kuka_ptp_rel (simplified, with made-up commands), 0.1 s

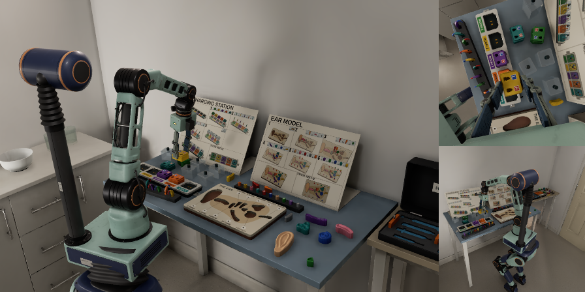R joints -2 14 0 103 13 60 -80, 496 66 154, 6 20 -98, 96 -27 0, 49. Torso joints 289. Base. Camera -992 -895 935, 81 42 -40, 44 -90 -5

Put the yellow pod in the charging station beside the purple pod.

PTP_REL {A1 -0.01, A2 0.05, A3 0.00, A4 -0.04, A5 -0.01, A6 -0.01, A7 0.02}
GRIP(39.7)
SET_base({forward 1.2, left 16.3, turn_left 0.00})
